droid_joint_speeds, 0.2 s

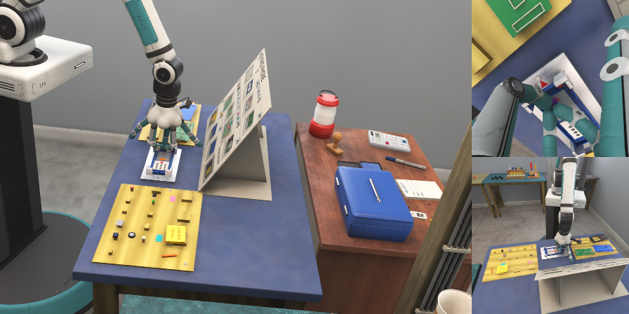R joints -7 32 120 2 29 78, 499 56 27, -1 2 -100, 29 -96 -2, 6, tips 0 -10 133, 104 -34 137, 7 9 133, -7 8 133, -103 -34 136. Torso joints 675. Base. Camera 1024 -1135 786, -21 84 -51, 94 31 12

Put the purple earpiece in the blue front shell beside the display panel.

[-0.05, 0.07, 0.00, 0.01, -0.07, 0.04, 1.00, 0.000, 0.000, 0.000, 0.000, 0.000, 0.000, 0.000, 0.000, 0.000, 0.000, 0.000, 0.000, 0.000, 0.000, 0.000, 0.000, 0.000, 0.000, 0.00]
